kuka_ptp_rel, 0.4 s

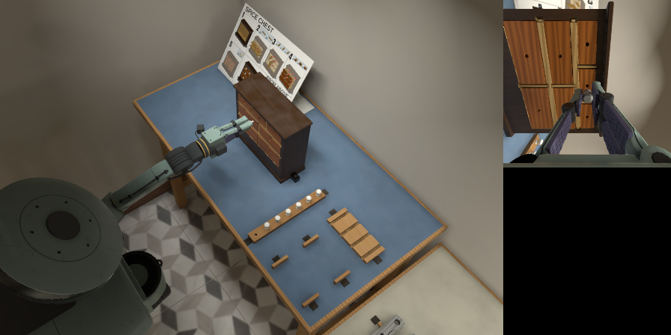R joints -103 67 73 122 -51 -28 66, 758 297 215, 100 0 0, 0 0 100, 15. Torso joints 598. Base. Camera 217 -504 1339, 34 47 -82, 81 -58 0

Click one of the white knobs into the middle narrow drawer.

PTP_REL {A1 2.76, A2 -0.12, A3 -0.56, A4 -2.09, A5 1.46, A6 -0.17, A7 -0.49}
GRIP(0.5)
